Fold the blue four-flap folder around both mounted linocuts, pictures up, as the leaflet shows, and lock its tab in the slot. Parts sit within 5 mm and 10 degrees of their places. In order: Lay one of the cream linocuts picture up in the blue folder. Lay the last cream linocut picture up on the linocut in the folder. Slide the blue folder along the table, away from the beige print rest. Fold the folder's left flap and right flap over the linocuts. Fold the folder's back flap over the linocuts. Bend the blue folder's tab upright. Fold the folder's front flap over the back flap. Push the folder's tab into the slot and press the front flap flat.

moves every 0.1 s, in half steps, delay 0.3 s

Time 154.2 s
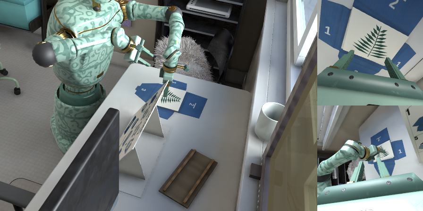C541 R507703561565571527476553419037e415661502 L537755575499600500483500401090e535684646

R494592552475480537500e602486556 L585520477498518496500
R494590546477480537496 L565530481498514498500
R496592542478480539500 L536524491500508498500
R497592538475480537494 L512508496
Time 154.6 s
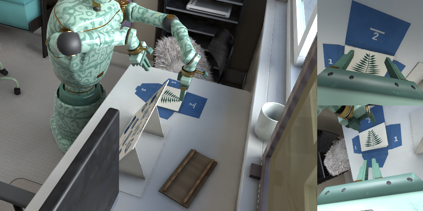C541 R506723573539590519476530408012e436655513 L558757569499600500468500405090e531692636

R497592536477482533500
R497592532479484531500
R499590520487490521500
R498582512492494510500
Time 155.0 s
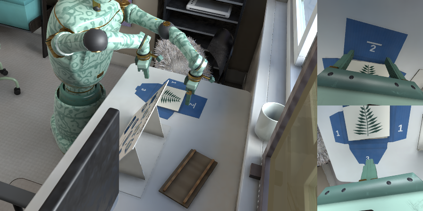C541 R506743582511599507485508402000e458660528 L562760568499600500464500407090e527696630

R498550506
R498516502
hold
R498498500500500500500
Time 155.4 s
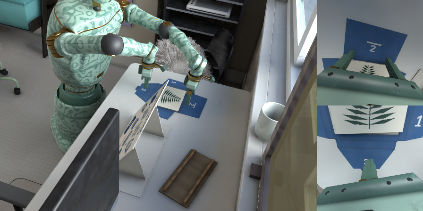C541 R506759585500600500490500401000e468669535 L562760567500600500465500406090e527696630

hold
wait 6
R500510498 L500512496500502500500
R502522494 L502526490
R502528494 L502530490
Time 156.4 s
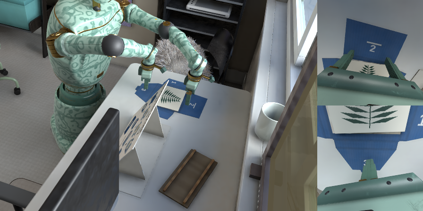C541 R506759584500600500490500401000e468669535 L562760567500600500465500406090e527696631

R500526498 L500524496
R498520502 L500518500
R498516502 L500514502
R500510500
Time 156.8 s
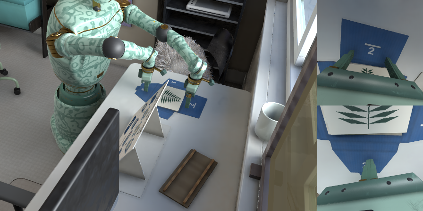C541 R506764583500600500489500401000e469673535 L563765566499600500464500407090e524701626

hold
hold
R494508500500494500500 L496506508498494500500
R488506498500490500500 L493506518498490500500
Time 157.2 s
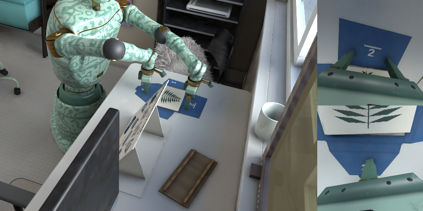C541 R506766584500600500489500401000e469674535 L563766566501600501464501407090e523701625

R480506499500486502500 L489506530500484502500
R478506499500484502500 L487506535500482504500
R476506497500480500500 L486504539498480502500
R474506497500478500500 L484504543500480502500
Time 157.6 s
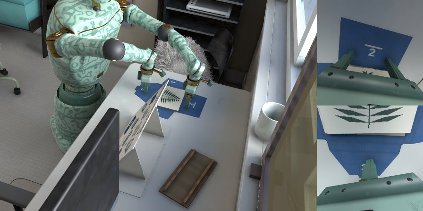C541 R505766584500600500495500400000e469673534 L562766569501600500469501405090e529699633

R474506497500478502500 L482504545500478502500
R474506497500478502500 L482504547500476502500
R474506497498476502500 L480504549500476502500
R474506497498476502500 L478504549500476502500
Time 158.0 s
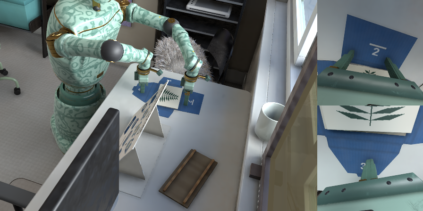C541 R500765583501600500510500401000e467674531 L559766577501600500483500401090e535696644

R476506497500476502500 L476504547500476502500e514476551
R478506497500478502500 L476504547500476502500
R480506497500478502500 L476504545500478502500
R482506499500480502500 L476504543500480502500
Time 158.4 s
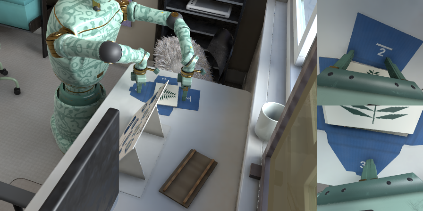C541 R496765583501600500527500404000e466674529 L555767587501600500500500400090e539691655

R482506499500480502500 L478504539500480502500
R484506499500482502500 L479504537500482502500
R486506499500484500500 L481504533500484502500
R488506500500486502500 L485504527500488502500
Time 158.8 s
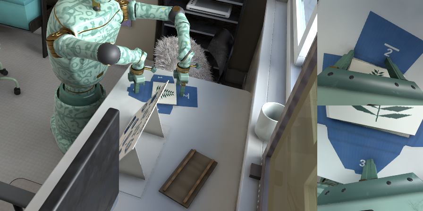C541 R492766582500600500541500409000e464675527 L550767596501600500516500401090e541688664

L491504516
L496504506502498500500
hold
hold
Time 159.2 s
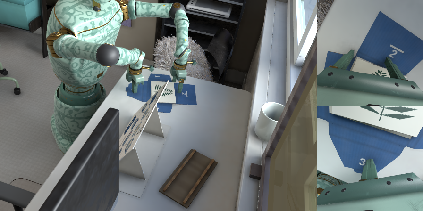C541 R491766582500600500549500413000e464675526 L547767601500600499524499403091e541686670

L500492500502502502500
L502482492502504502500
L509474470500514500500
R498506500500500500500 L512476449500522500500
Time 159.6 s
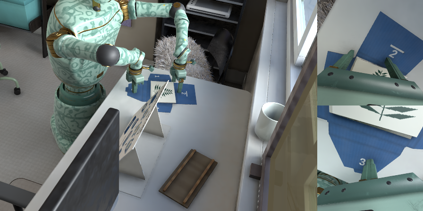C541 R491766582500600500549500413000e464675526 L547766601500600499524499403090e541686670

L514488439500528500500
L516500439500528500500
L512514455500520500500
L507524474500512500500
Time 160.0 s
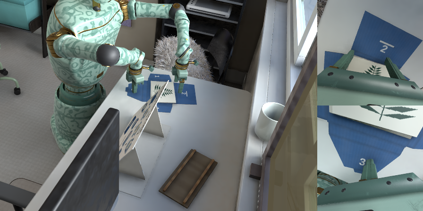C541 R491766582500600500549500413000e464675526 L549762592500600500511500401090e540686661

L504526490500506498500
L502522496
L500512500
hold
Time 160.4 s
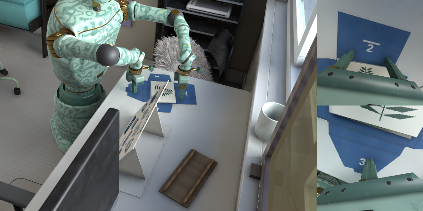C541 R491766582500600500549500413000e464675526 L551766585500600501500501400090e539691654

hold
R496508498500496502500 L496510508500496500500
R494508496500492502500 L495508514500492500500
R490508496500488502500 L491508522500488502500
R490508494500486500500 L489508528500486502500
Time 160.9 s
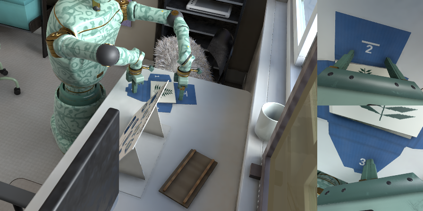C541 R491766582500600500550500414000e464675526 L551767586501600500500500400090e539691654

R490508494500486500500 L487508533500484502500
R490508494498486502500 L485508533500482502500
R490508494498486502500 L485508531500484502500
R492508494500486502500 L487510531500484500500
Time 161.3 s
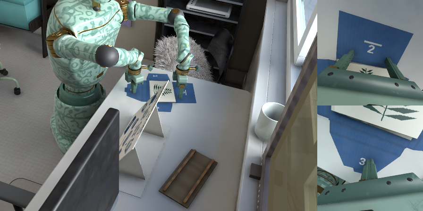C541 R489766582501600501558500419000e463676524 L549767590501600500509500400090e540689659

R492508494500486502500 L487508527500486500500
R494508494500488502500 L489508522500488502500
L493508514
hold
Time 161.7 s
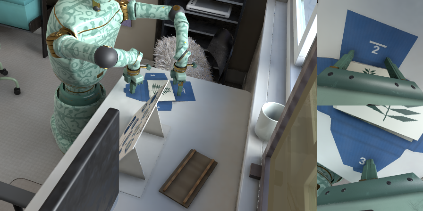C541 R488766581500600500566500425000e462676523 L547767596501600500520500402090e541687664

hold
hold
R498508498498500500500 L498500504
L498492502500502500500
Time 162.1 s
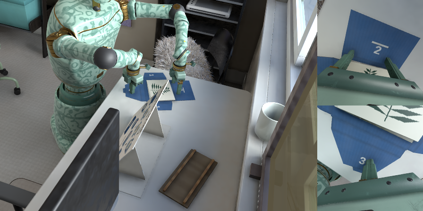C541 R488766581500600501568500427000e462677523 L546767597500600500522500403090e541687666

L493492486500512500500
L489494468500520500500
L487502472500516500500
L486506489
L484504497
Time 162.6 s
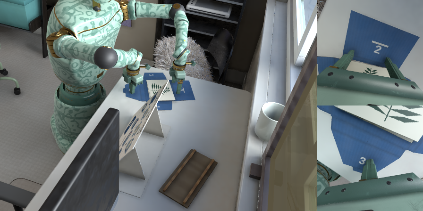C541 R488766581501600500568500427000e462676523 L545766596500600500517500401090e541687663

L482500497
L482500499
L484500501
L484500501
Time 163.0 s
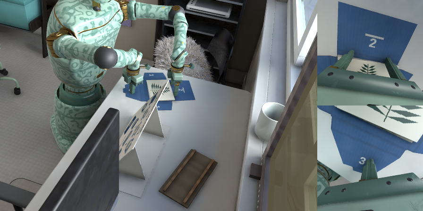C541 R488766581501600500568500427000e462676523 L542766593500600500512500401090e540687661

L486500501
L490500500
hold
hold
